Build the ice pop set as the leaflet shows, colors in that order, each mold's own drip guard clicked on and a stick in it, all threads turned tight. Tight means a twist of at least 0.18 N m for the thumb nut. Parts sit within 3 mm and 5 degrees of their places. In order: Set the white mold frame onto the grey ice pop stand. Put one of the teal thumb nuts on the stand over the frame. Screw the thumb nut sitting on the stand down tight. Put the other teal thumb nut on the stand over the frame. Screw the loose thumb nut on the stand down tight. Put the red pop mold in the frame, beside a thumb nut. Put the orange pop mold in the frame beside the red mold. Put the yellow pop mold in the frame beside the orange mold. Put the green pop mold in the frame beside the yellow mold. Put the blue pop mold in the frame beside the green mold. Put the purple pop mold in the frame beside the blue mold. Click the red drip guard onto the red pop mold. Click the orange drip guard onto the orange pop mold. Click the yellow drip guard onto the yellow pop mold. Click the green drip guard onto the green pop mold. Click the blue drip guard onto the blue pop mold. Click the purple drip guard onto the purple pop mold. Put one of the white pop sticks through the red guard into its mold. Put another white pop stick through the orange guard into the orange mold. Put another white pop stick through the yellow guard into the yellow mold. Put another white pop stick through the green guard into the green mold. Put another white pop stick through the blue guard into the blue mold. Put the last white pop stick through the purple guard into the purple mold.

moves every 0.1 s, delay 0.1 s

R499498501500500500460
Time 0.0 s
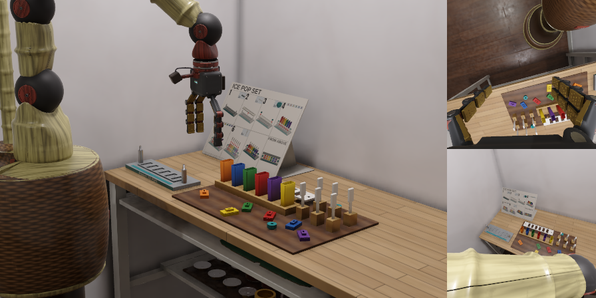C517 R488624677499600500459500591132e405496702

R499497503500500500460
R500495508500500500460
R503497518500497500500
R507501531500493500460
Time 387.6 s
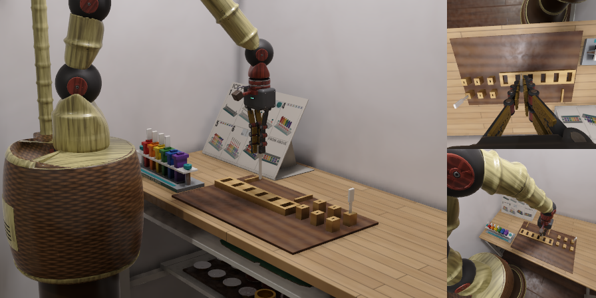C517 R522648749501600499440501580007e448503737

R456491541
R456491540
R456490540
R457490540
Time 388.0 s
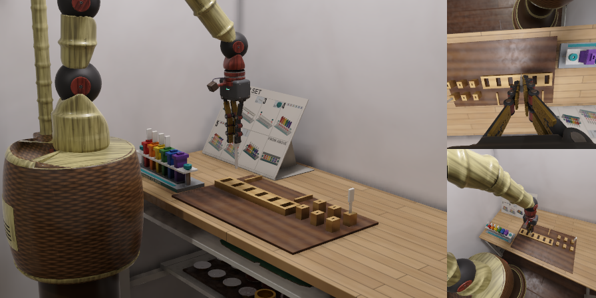C517 R505645766501600499440501580007e436499742

R457490540
R457491540501501501500
R457490540
R457490540
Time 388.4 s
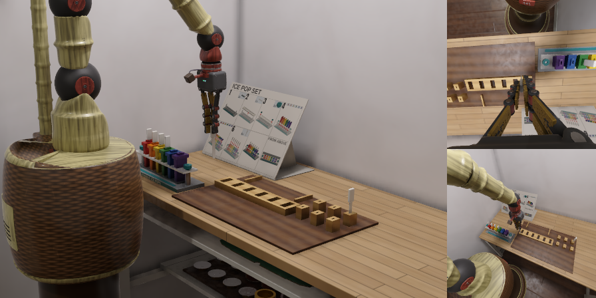C517 R487641782502600499441502581007e425496745

R457490540
R458491539
R460493537
R463494533
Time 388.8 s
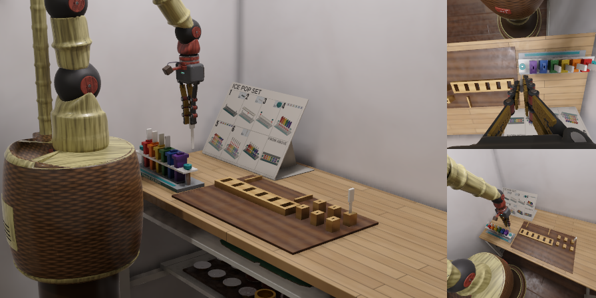C517 R470638798502600499441502581007e417494747

R468497528
R475499523
R483502516
R490503510
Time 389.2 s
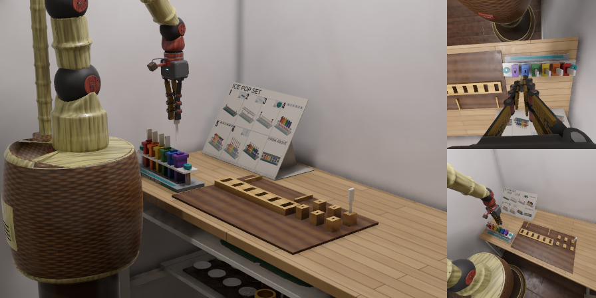C517 R460638808501600499441502580007e414494750

R495502504
R498500501
hold
hold
hold
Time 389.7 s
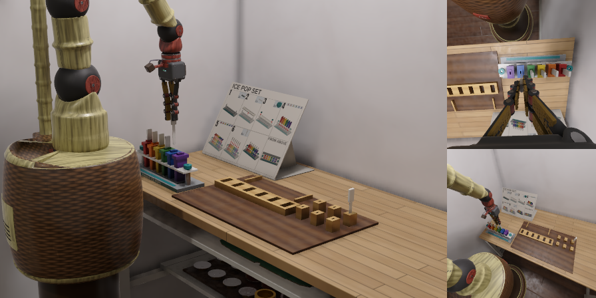C517 R459639809501600500441501581007e415495751

R500499499
R501499497
hold
hold
hold
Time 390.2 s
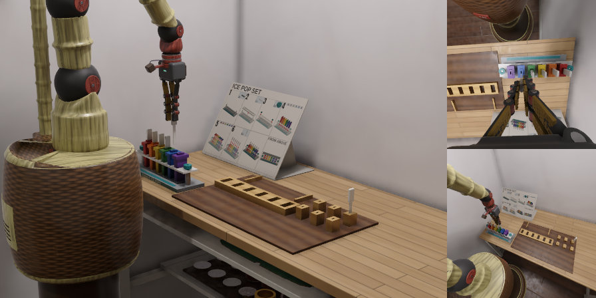C517 R459640809501600500441501581007e415495751

hold
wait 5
R497503497
R496508496
R496509496
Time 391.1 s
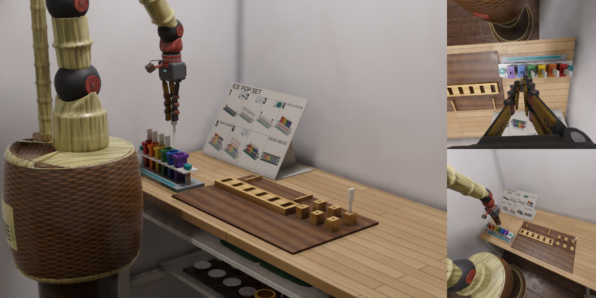C517 R458641809501600499441501581007e415495751

R499506498
R499505498
R500506498
hold
